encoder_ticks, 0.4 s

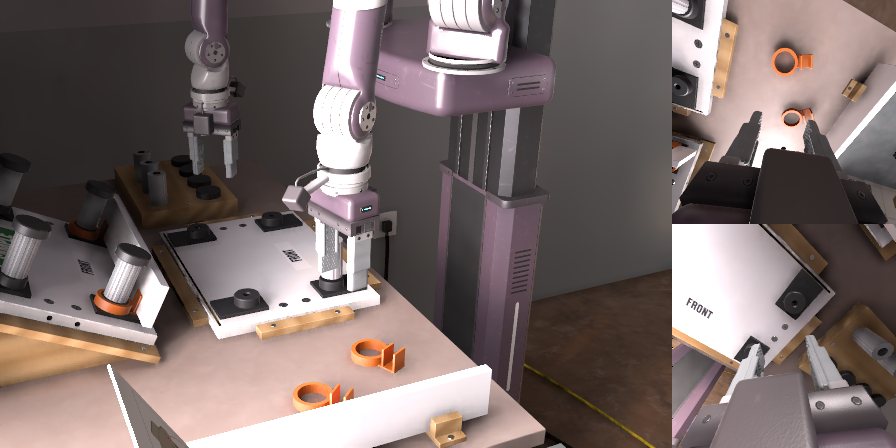R joints -9 39 31 104 1 6 -42, 381 -138 151, -1 0 -100, 76 -65 -1, 56. L joints 32 31 42 94 0 13 160, 351 370 166, 0 0 -100, -21 98 0, 56. Torso joints 873. Base. Camera 772 1274 671, -38 -83 -40, -91 41 1
1949,2497,2396,3230,2064,2121,1571,56,2412,2402,2522,3116,2050,2196,3867,56,873,0,0,2048

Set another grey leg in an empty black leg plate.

2141,2556,2356,3145,2036,2187,1433,56,2412,2402,2522,3116,2048,2196,3870,56,873,0,0,2048
